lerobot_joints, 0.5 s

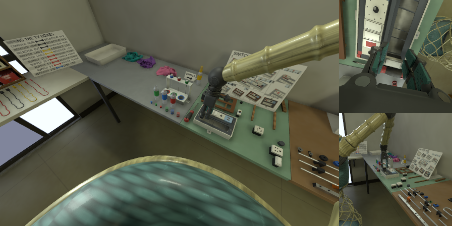R joints 133 21 41 121 -61 -52 -4, 589 -53 92, -3 -4 -100, -97 25 2, 43. Torso joints 579. Base. Camera 122 23 602, 60 20 -77, 31 -95 0
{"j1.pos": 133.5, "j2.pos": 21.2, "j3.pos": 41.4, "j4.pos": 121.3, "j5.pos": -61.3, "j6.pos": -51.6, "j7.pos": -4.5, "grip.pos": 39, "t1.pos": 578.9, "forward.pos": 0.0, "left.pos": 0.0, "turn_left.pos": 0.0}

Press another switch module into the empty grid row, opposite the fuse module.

{"j1.pos": 132.5, "j2.pos": 20.2, "j3.pos": 40.7, "j4.pos": 121.0, "j5.pos": -62.2, "j6.pos": -50.5, "j7.pos": -3.8, "grip.pos": 30, "t1.pos": 578.9, "forward.pos": 0.0, "left.pos": 0.0, "turn_left.pos": 0.0}
